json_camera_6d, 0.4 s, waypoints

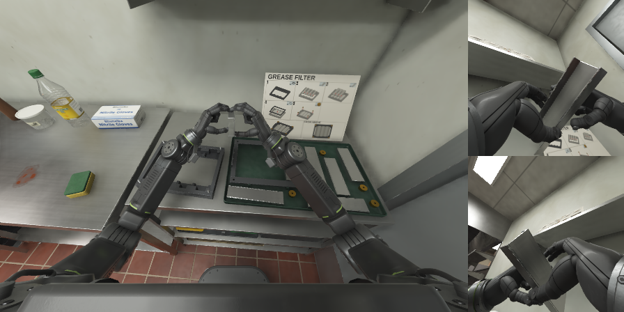R 1 -108 483, -94 -15 31, 0 -90 -43, 61, tips 13 2 105, 19 75 105, 5 75 106, -9 34 52, -18 34 46. L -17 -120 511, 94 -15 32, 0 90 43, 45, tips 13 -10 104, 20 -67 105, 5 -67 105, -8 -34 47, -18 -35 43. Base. Head 0 50. Camera 573, 0 -64 -77
{"right": {"position": [0.001, -0.108, 0.483], "rotation": [-0.343, 0.403, -0.849, 0.003, -0.903, -0.430], "gripper": 0.061, "thumb": [0.013, 0.002, 0.105], "index": [0.019, 0.075, 0.105], "middle": [0.005, 0.075, 0.106], "ring": [-0.009, 0.034, 0.052], "little": [-0.018, 0.034, 0.046]}, "left": {"position": [-0.017, -0.120, 0.511], "rotation": [0.353, 0.407, -0.842, -0.005, 0.901, 0.434], "gripper": 0.045, "thumb": [0.013, -0.010, 0.104], "index": [0.020, -0.067, 0.105], "middle": [0.005, -0.067, 0.105], "ring": [-0.008, -0.034, 0.047], "little": [-0.018, -0.035, 0.043]}, "base": [0.000, 0.000, 0.000], "head": [0.000, 0.880]}

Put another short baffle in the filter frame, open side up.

{"right": {"position": [0.034, -0.105, 0.485], "rotation": [-0.351, 0.422, -0.836, -0.028, -0.897, -0.441], "gripper": 0.060, "thumb": [0.013, 0.004, 0.105], "index": [0.020, 0.075, 0.105], "middle": [0.005, 0.075, 0.105], "ring": [-0.008, 0.034, 0.055], "little": [-0.018, 0.033, 0.049]}, "left": {"position": [-0.025, -0.118, 0.512], "rotation": [0.356, 0.415, -0.837, -0.022, 0.899, 0.437], "gripper": 0.030, "thumb": [0.015, -0.034, 0.100], "index": [0.019, -0.055, 0.104], "middle": [0.005, -0.055, 0.101], "ring": [-0.009, -0.035, 0.047], "little": [-0.018, -0.035, 0.043]}, "base": [0.000, 0.000, 0.000], "head": [0.001, 0.880]}
